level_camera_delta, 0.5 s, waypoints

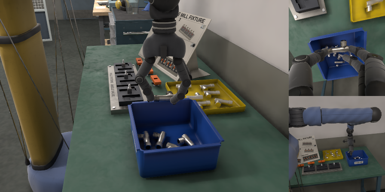R 56 320 599, 3 100 -5, 99 -3 -10, 51, tips 0 -37 177, 15 43 178, -15 29 177. Base. Camera 456, 0 47 88, 100 0 0

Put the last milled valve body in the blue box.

R502556499500500500485t500508497i500486499m500500500 B500500500
